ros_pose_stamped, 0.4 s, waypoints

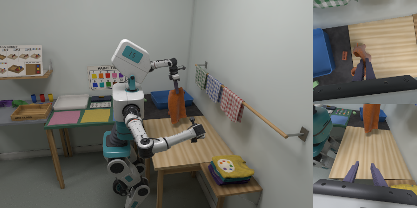R 406 -315 206, 8 70 -71, 99 -11 0, 46. L 460 185 331, 21 0 -98, 0 -100 0, 8. Base. Camera -33 -1416 1024, 18 88 -44, 98 -18 2
right_pose: {position: {x: 0.4065, y: -0.3148, z: 0.2064}, orientation: {x: -0.688, y: -0.617, z: -0.284, w: 0.255}}
right_gripper: {position: 0.0459}
left_pose: {position: {x: 0.4603, y: 0.1847, z: 0.3310}, orientation: {x: 0.994, y: 0.002, z: 0.107, w: 0.001}}
left_gripper: {position: 0.0076}
base: {forward: 0.0000, left: 0.0000, turn_left: 0.000}

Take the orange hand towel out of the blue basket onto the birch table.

right_pose: {position: {x: 0.4064, y: -0.3151, z: 0.2064}, orientation: {x: -0.688, y: -0.617, z: -0.284, w: 0.256}}
left_pose: {position: {x: 0.4620, y: 0.0591, z: 0.2309}, orientation: {x: 0.999, y: -0.002, z: 0.051, w: 0.002}}
left_gripper: {position: 0.0059}
